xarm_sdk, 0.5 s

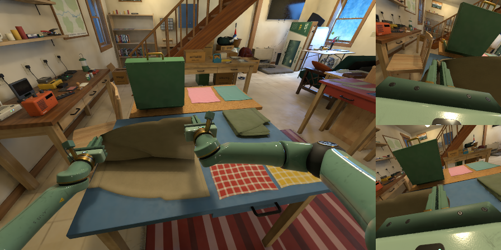R 649 -233 1007, 98 -17 -6, -17 -98 0, 3. L 757 168 924, 98 -18 -6, -18 -98 0, 10. Base. Head -20 34. Camera 174 -30 1332, 77 -28 -57, -34 -94 0
right.set_servo_cartesian([649.3, -233.2, 1007.2, -177.6, -86.5, -12.4])
right.set_gripper_position(26)
left.set_servo_cartesian([756.9, 168.1, 923.9, 179.5, -86.7, -10.0])
left.set_gripper_position(74)
base.move(0.0, 0.0, 0.0)
head.move(-20.0, 34.4)

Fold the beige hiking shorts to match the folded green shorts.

right.set_servo_cartesian([691.2, -242.2, 1044.4, -181.0, -87.5, -8.5])
right.set_gripper_position(0)
left.set_servo_cartesian([778.5, 164.5, 940.4, 174.6, -87.9, -5.0])
left.set_gripper_position(39)
base.move(-0.1, 0.1, 0.0)
